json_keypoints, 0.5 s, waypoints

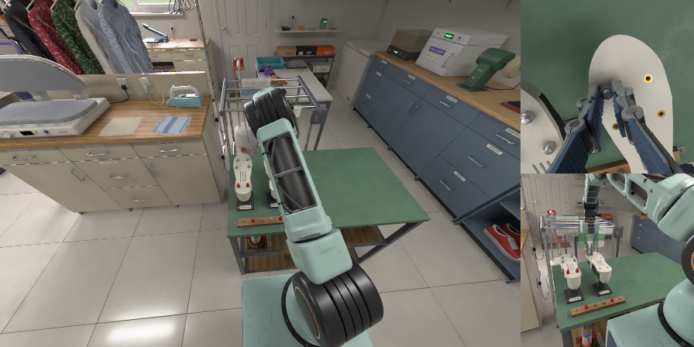R 668 24 172, 0 0 -100, -7 -100 0, 13. Base. Camera -1 128 783, 67 -6 -74, -9 -100 0
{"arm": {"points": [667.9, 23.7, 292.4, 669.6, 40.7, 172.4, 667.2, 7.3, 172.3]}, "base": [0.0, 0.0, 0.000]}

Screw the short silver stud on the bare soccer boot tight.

{"arm": {"points": [667.6, 23.7, 297.3, 669.1, 45.8, 177.4, 666.2, 2.3, 177.2]}, "base": [-0.1, -0.2, 0.000]}
